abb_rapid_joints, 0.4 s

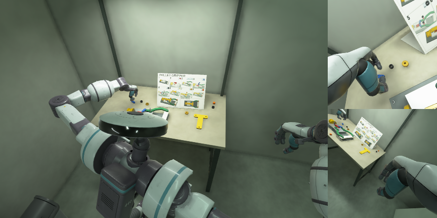R joints 120 93 -60 111 112 -83 -13, 528 -499 385, 0 1 -100, 81 59 0, 28, tips 22 33 153, 34 82 155, 9 82 154. L joints 137 88 -115 105 63 -57 46, 672 616 95, -1 1 -100, -94 -35 1, 15, tips 24 -33 133, 26 -83 136, 9 -54 93. Torso joints 422. Base. Camera -159 -375 1075, 58 46 -67, 58 -81 -6
T_ROB_R: MoveAbsJ [120.2,93.1,-59.8,111.1,111.7,-83.5,-12.8], vmax, fine, tool0;
T_ROB_R: g_MoveTo 28.4;
T_ROB_R: Set_thumb [21.5,33.1,153.4];
T_ROB_R: Set_index [34.0,81.8,154.6];
T_ROB_R: Set_middle [9.1,82.1,154.4];
T_ROB_L: MoveAbsJ [137.3,87.8,-114.9,104.9,62.9,-56.8,46.3], vmax, fine, tool0;
T_ROB_L: g_MoveTo 15.3;
T_ROB_L: Set_thumb [24.2,-32.9,133.3];
T_ROB_L: Set_index [25.7,-83.2,135.6];
T_ROB_L: Set_middle [8.5,-54.1,92.8];
Set_torso [422.2];
Set_base [0.0,0.0,0.0];

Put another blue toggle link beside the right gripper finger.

T_ROB_R: MoveAbsJ [120.2,93.0,-59.8,111.0,111.6,-83.5,-12.8], vmax, fine, tool0;
T_ROB_R: g_MoveTo 28.8;
T_ROB_R: Set_thumb [21.7,33.5,153.1];
T_ROB_R: Set_middle [9.0,82.2,154.4];
T_ROB_L: MoveAbsJ [132.9,85.8,-114.5,89.1,92.1,-43.1,-1.9], vmax, fine, tool0;
T_ROB_L: g_MoveTo 15.2;
T_ROB_L: Set_thumb [24.3,-32.7,133.4];
T_ROB_L: Set_index [25.7,-83.2,135.5];
T_ROB_L: Set_middle [8.5,-53.8,92.1];
